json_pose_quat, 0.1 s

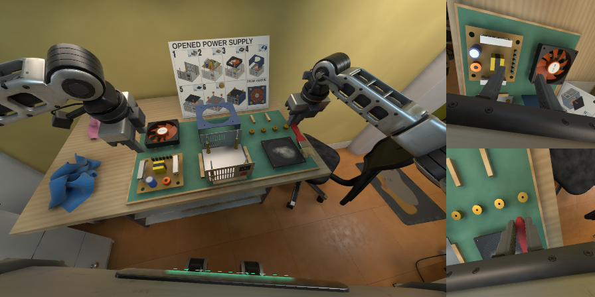R 548 -236 89, 19 3 -98, 20 -98 1, 16. L 383 246 150, 24 6 -97, 95 20 25, 51. Base. Head 3 51. Camera 116 3 457, 62 3 -78, 5 -100 0
{"right": {"position": [0.548, -0.236, 0.089], "rotation": [0.004, -0.990, -0.102, -0.096], "gripper": 0.016}, "left": {"position": [0.383, 0.246, 0.150], "rotation": [0.074, 0.623, 0.772, 0.099], "gripper": 0.051}, "base": [0.000, 0.000, 0.000], "head": [0.046, 0.895]}

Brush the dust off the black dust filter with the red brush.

{"right": {"position": [0.547, -0.213, 0.104], "rotation": [0.001, -0.984, -0.071, -0.166], "gripper": 0.000}, "left": {"position": [0.383, 0.245, 0.150], "rotation": [0.046, 0.793, 0.596, 0.115]}, "head": [0.045, 0.895]}
